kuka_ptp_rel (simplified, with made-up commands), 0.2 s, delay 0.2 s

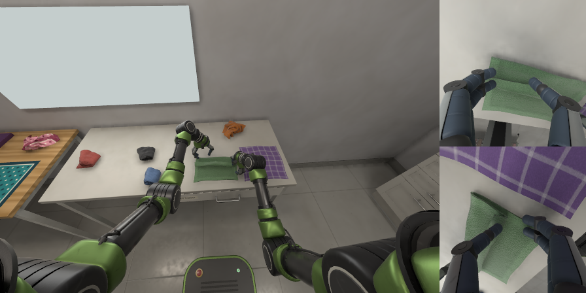R joints -5 7 100 22 -57 154, 611 -125 834, 22 12 -97, -86 -45 -25, 34, tips 0 -26 145, 12 24 147, -12 25 147. L joints -8 38 62 38 -86 110, 695 68 863, 0 0 -100, 17 -99 0, 55, tips 0 36 145, 12 -36 147, -12 -36 147. Torso joints 597. Base. Head -3 49. Camera 113 -4 1600, 66 -3 -75, -5 -100 0

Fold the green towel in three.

R: PTP_REL {A1 0.86, A2 1.58, A3 -0.36, A4 3.91, A5 -3.25, A6 -4.51}
R: GRIP(47.8)
R: SET_thumb({thumb_x 0.0, thumb_y -4.0, thumb_z 0.0})
R: SET_index({index_x 0.0, index_y 4.0, index_z 0.0})
R: SET_middle({middle_x 0.0, middle_y 4.0, middle_z 0.0})
L: PTP_REL {A1 -0.22, A2 -0.74, A3 1.39, A4 -0.66, A5 -0.47, A6 -2.21}
L: GRIP(39.2)
L: SET_thumb({thumb_x 0.0, thumb_y -9.3, thumb_z -2.0})
L: SET_index({index_x 0.0, index_y 5.5, index_z -2.0})
L: SET_middle({middle_x 0.0, middle_y 5.4, middle_z -2.0})
